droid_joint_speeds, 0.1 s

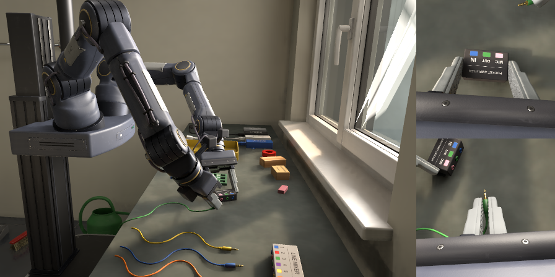R joints 37 53 -10 78 48 48 53, 528 -428 43, 44 47 -77, 73 -69 0, 7. L joints -17 96 36 55 116 -17 -5, 550 -301 21, 26 -66 -71, -93 -37 0, 60. Torso joints 497. Camera 556 -1163 391, -6 97 -24, 100 7 2

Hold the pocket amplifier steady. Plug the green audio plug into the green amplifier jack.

[-0.12, 0.19, -0.06, -0.43, -0.38, 0.50, -0.02, 1.00, 0.26, 0.19, 0.58, -0.08, 0.11, -0.48, -1.07, 0.55, 0.001]
